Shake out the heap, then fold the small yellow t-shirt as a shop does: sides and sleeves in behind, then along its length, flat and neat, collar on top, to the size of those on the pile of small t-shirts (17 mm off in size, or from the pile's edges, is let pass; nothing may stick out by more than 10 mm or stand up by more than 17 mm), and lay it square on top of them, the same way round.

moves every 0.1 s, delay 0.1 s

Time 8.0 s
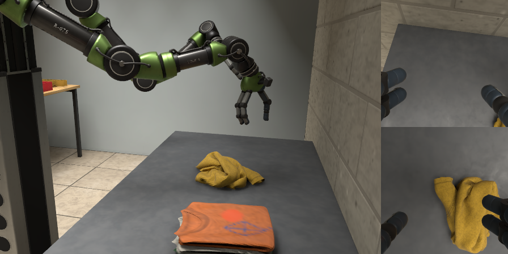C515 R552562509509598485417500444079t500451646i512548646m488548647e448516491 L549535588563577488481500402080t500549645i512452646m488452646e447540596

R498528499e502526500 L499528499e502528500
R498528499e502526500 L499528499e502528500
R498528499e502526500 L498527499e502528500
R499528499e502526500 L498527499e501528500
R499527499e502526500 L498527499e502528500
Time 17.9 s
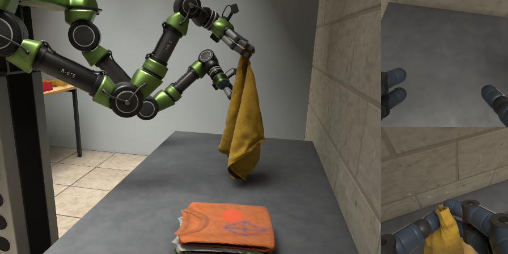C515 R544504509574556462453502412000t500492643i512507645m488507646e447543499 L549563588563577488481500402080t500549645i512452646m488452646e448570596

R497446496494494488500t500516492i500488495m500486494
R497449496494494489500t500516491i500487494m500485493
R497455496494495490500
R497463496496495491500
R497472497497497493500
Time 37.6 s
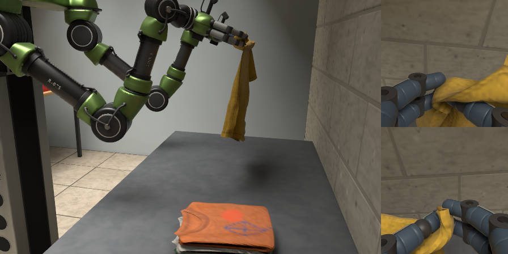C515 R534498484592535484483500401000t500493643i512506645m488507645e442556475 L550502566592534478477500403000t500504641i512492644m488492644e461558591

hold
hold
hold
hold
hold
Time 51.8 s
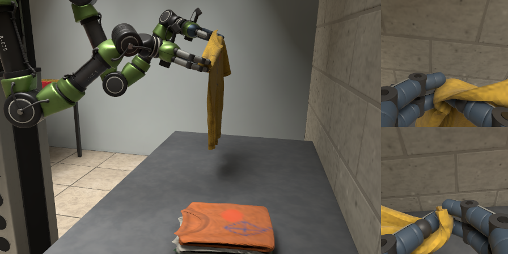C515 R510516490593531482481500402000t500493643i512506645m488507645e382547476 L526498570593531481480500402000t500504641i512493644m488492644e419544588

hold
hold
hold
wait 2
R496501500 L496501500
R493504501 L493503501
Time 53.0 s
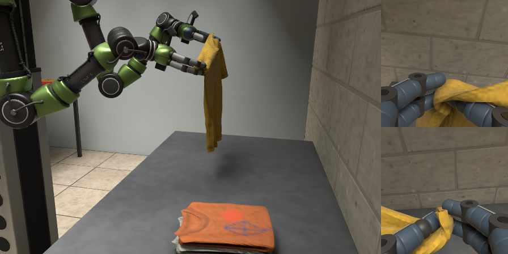C515 R506519491593531482481500402000t500493643i512506645m488507645e377547476 L521502571593531481480500402000t500504641i512493644m488492644e413545588

R473518504 L473517504
R473518504 L473517505
R473518504 L473517505
R473517504 L473517505
R473518504 L473517505
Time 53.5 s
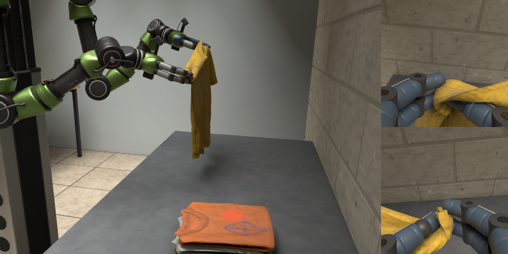C515 R496526493593531482481500402000t500493643i512506645m488507645e364548474 L512508573593531481480501402000t500504641i512493644m488492644e400547585

R473518504 L473517505
R473517504 L473517505
R473517505 L473517505
R473517505 L473517504
R475516505 L475516504
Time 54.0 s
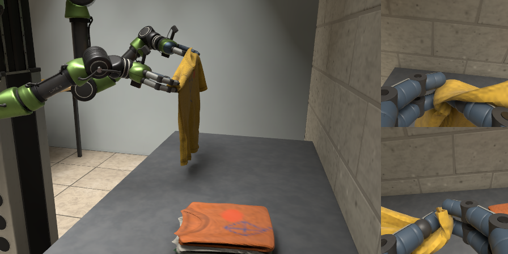C515 R486533495593531482481500402000t500493643i512506645m488507645e351546471 L502515575593531481480501402000t500504641i512493644m488492644e386548582

R477514504 L477514504
R481512503 L482511504
R485509502 L486508503
L491505502
hold
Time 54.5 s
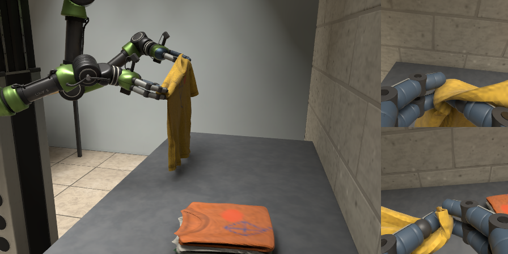C515 R477539496593531482481500402000t500493643i512506645m488507645e341543467 L493521577593531481480500402000t500504641i512493644m488492644e375546577

hold
hold
R499500500
hold
hold
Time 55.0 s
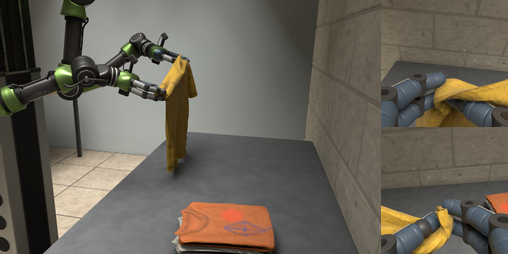C515 R476539496593531482481500402000t500493643i512506645m488507645e340543467 L492521577593531481480501402000t500504641i512493644m488492644e374546576

hold
hold
R502503500 L502503499
R505507499500500501500 L505507499500499501500
R510513498500500502500 L510513498500499502500
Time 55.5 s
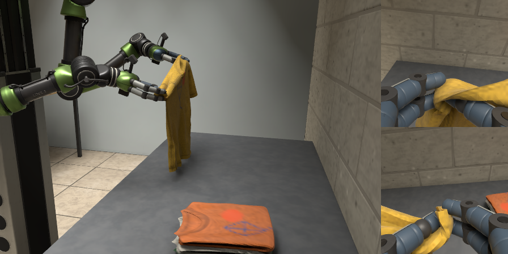C515 R476540496593531482481500402000t500493643i512506645m488507645e340543467 L492522577593531481480500402000t500504641i512493644m488492644e374546576

R514518497500500503500 L514517497500500503500
R519523496501500503500 L519522497500500503500
R522527495501500504500 L522526496501500504500
R524528495501500504500 L524529495501500504500
R525528494501500505500 L525528495501500505500
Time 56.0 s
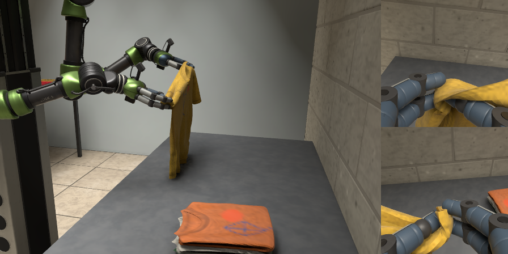C515 R482547495592534482481501402000t500493643i512506645m488507645e345544469 L498529576592535482481500402000t500504641i512493644m488492644e377546578

R526528495501500505500 L526528495501500505500
R526528494501500506500 L526527495501500506500
R527527494501500506500 L527527495501500506500
R527527494501500506500 L527527495501500506500
R527527494501500506500 L527527495501500506500
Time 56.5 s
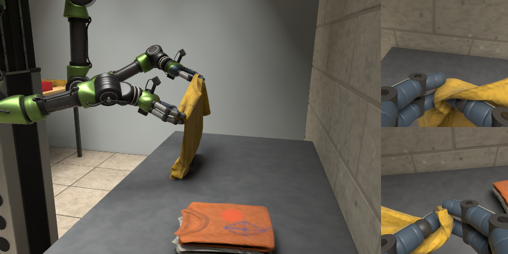C515 R494559493589541482480500402000t500493643i512506645m488507645e357547473 L510541573589542483481500402000t500504641i512493644m488492644e386548582

R527526494501500506500 L527526495501500506500
R528526494501500506500 L527526494501500506500
R528526494501500506500 L528526494501500506500
R529526494501500506500 L528525494501500506500
R529525494501500506500 L529524494501500506500
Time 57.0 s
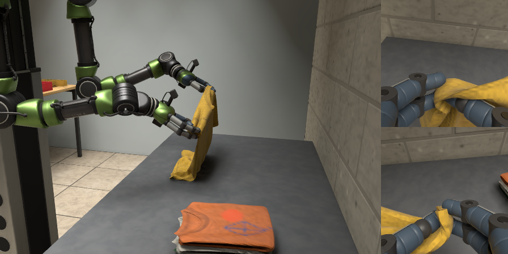C515 R504569491586548483480500402000t500493643i512506645m488507645e367548475 L520551571586549483481500402000t500504641i512493644m488492644e394548584

R529524494501500506500 L529524494501500506500
R529524494501500506500 L529524494501500506500
R530524493501500506500 L530524494501500506500
R530523493501500506500 L530523494501500506500
R528521494501500506500 L528521494501500505500
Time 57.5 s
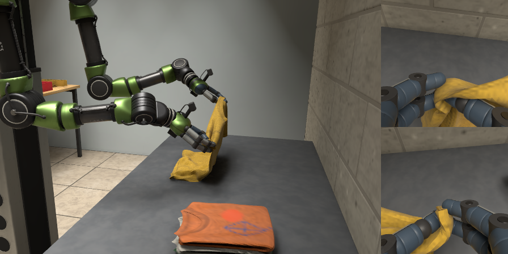C515 R517580488581556484480500402000t500493643i512506645m488507645e383547476 L533562569581556484481500402000t500504641i512493644m488492644e408546585

R525519495501500505500 L525518495501500505500
R520515495501500504500 L520514496501500504500
R515511496501500503500 L515510497501500503500
R509506497 L509506498
hold
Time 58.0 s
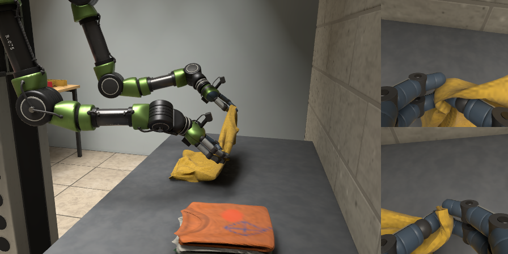C515 R526587487578560484480500402000t500493643i512506645m488507645e392545476 L542569567578561485481500402000t500504641i512493644m488492644e416544585

hold
hold
hold
hold
hold
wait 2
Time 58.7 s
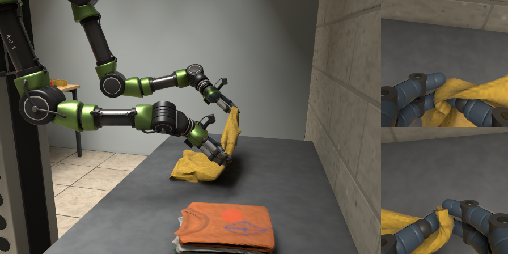C515 R527588486578561485480501402000t500493643i512506645m488507645e394545476 L543570567577562485481500402000t500504641i512493644m488492644e417544586

Re501505500 L499498500e502504500
R499498500e501509500 Le503508500
Re501514500 Le504513500
Re501517500 L499498500e504516500
Re501520500 Le505519500
Re501523500 Le506522500
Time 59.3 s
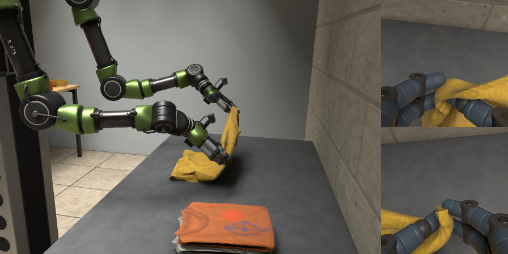C515 R527587487578561485480501402000t500493643i512506645m488507645e393550476 L543569567577562485481500402000t500504641i512493644m488492644e418549586

Re502525500 Le507524501
Re502527500 Le507525501
Re503527500 Le508526501
Re504528500 Le509526501
Re504528500 Le510526501
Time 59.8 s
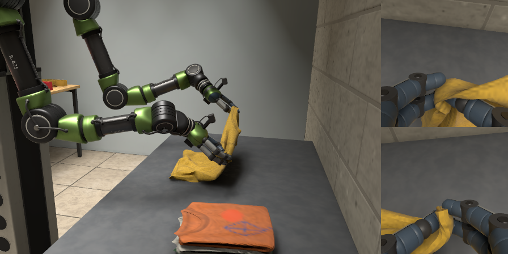C515 R527587487578561485480501402000t500493643i512506645m488507645e393558476 L543570567577562485481500402000t500504641i512493644m488492644e419556586

Re505528500 Le510526501
Re506528500 Le511525501
Re507527500 Le511525501
Re507526500 Le512524501
R499500499e507524500 Le511521501
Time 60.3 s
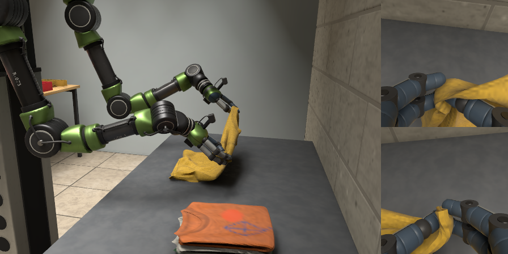C515 R527587487578561485480501402000t500493643i512506645m488507645e395569476 L543569567577562485481500402000t500504641i512493644m488492644e423567586

Re507520500 L499499500e510519501
Re506517500 Le509515501
Re505513500 L499499500e507512501
Le506509500
hold
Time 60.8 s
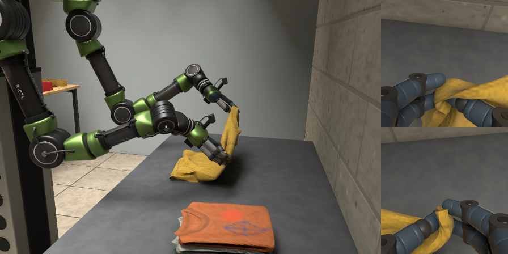C515 R527587486578561485480501402000t500493643i512506645m488507645e397577476 L543569567577562485481500402000t500504641i512493644m488492644e426574586

hold
hold
hold
R502503499500499501500 L502503499500500501500
R507507498500499502500 L505506498
R514512497500500504500 L511510497500500503500
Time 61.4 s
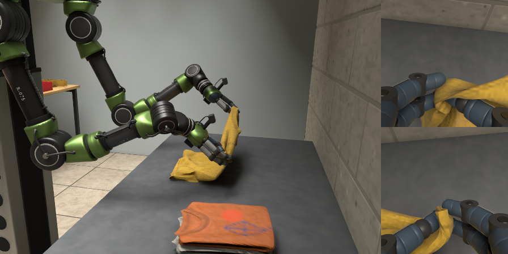C515 R527588486577561485481500402000t500493643i512506645m488507645e397578476 L543570567577562485481500402000t500504641i512493644m488492644e427575586

R519517496501500505500 L516514497501500504500
R524521495501500506500 L521518496501500505500
R527523495501500507500 L523522495501500506500
R527523494501500507500 L525524495501500506500
R526522495501500508500 L526525495501500506500
